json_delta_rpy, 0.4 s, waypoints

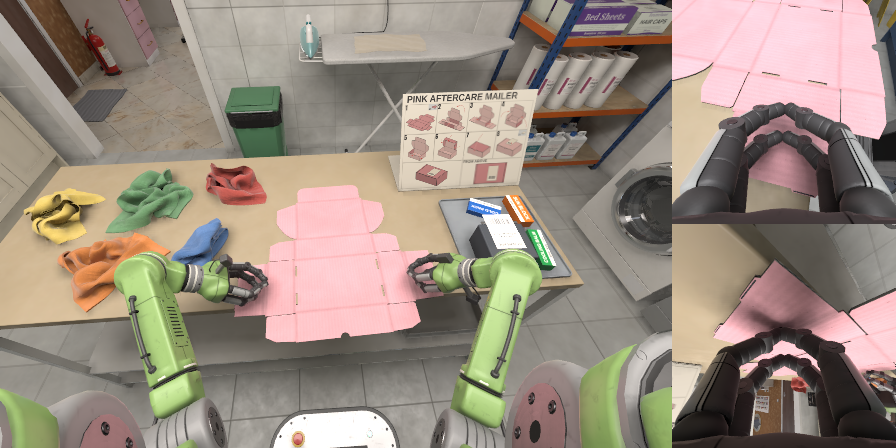R 457 -237 848, 45 45 -78, -72 69 -2, 0, tips 18 -7 146, 18 2 145, -18 5 146, -18 -4 146. L 445 172 849, 19 -73 -66, -97 -25 -1, 0, tips 18 7 146, 18 -6 146, -18 -8 145, -18 6 145. Base. Head -3 52. Camera 106 -5 1512, 62 -3 -78, -6 -100 0

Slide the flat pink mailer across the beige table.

{"right": {"position": {"x": -11.5, "y": 4.4, "z": -4.7}, "rotation": {"roll": -0.4, "pitch": 1.4, "yaw": 2.4}, "thumb": {"thumb_x": 1.2, "thumb_y": 33.2, "thumb_z": -23.5}, "index": {"index_x": 0.0, "index_y": -42.3, "index_z": -37.5}, "middle": {"middle_x": 0.0, "middle_y": -44.2, "middle_z": -38.5}, "ring": {"ring_x": 0.0, "ring_y": 44.4, "ring_z": -39.5}}, "left": {"position": {"x": -8.0, "y": 3.3, "z": -5.6}, "rotation": {"roll": 0.5, "pitch": 0.6, "yaw": -6.0}, "thumb": {"thumb_x": 0.0, "thumb_y": -2.8, "thumb_z": -1.7}, "index": {"index_x": 0.0, "index_y": 3.6, "index_z": -1.4}, "middle": {"middle_x": 0.0, "middle_y": 4.6, "middle_z": -0.7}, "ring": {"ring_x": 0.0, "ring_y": -1.3, "ring_z": -0.5}}, "base": {"forward": -0.1, "left": 0.6, "turn_left": 0.0}}
